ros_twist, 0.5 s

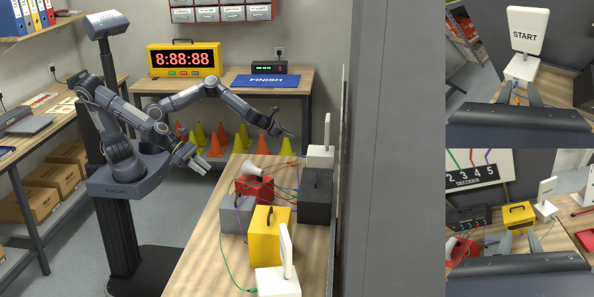R 505 -359 1151, 81 -14 -57, -17 -98 0, 32. L 745 304 995, 75 35 -57, 35 -93 -11, 32. Base. Camera 993 -1731 1957, -26 86 -45, 97 25 -8

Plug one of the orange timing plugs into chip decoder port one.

right_twist: {linear: {x: -0.001, y: 0.001, z: 0.000}, angular: {x: 0.00, y: 0.00, z: 0.00}}
right_gripper: {position: 0.032}
left_twist: {linear: {x: 0.000, y: 0.000, z: 0.000}, angular: {x: 0.00, y: 0.00, z: 0.00}}
left_gripper: {position: 0.032}
cmd_vel: {linear: {x: -0.020, y: 0.081}, angular: {z: -0.002}}
